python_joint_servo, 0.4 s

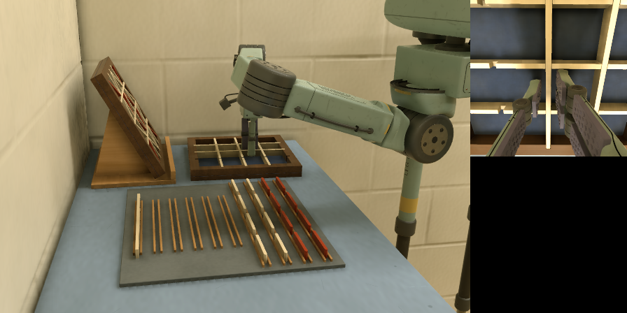R joints -1 108 83 112 71 90 -99, 460 -375 856, 0 0 -100, -23 -97 0, 18. Torso joints 561. Base. Camera 956 851 1281, -33 -89 -32, -94 34 0
arm.servo_j([-0.011, 1.877, 1.446, 1.961, 1.240, 1.569, -1.735])
arm.gripper.move(0.018)
torso.move(0.561)
base.move(0.000, 0.000, 0.000)

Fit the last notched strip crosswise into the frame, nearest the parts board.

arm.servo_j([-0.049, 1.894, 1.397, 1.948, 1.206, 1.609, -1.656])
